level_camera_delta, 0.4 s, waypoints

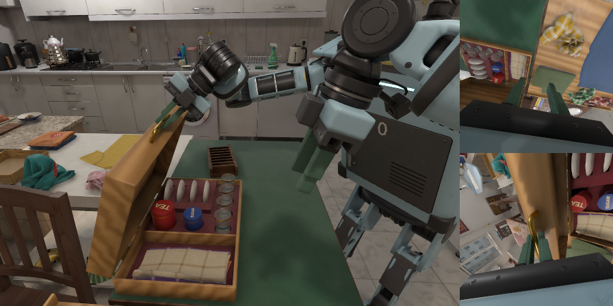R -174 230 617, -73 67 -8, 68 73 -6, 10. L 107 208 328, -31 95 3, -8 1 -100, 45. Base. Camera 1386, -1 46 89, 100 1 0

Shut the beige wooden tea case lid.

R530513497501501500497 L500500500 B500500500
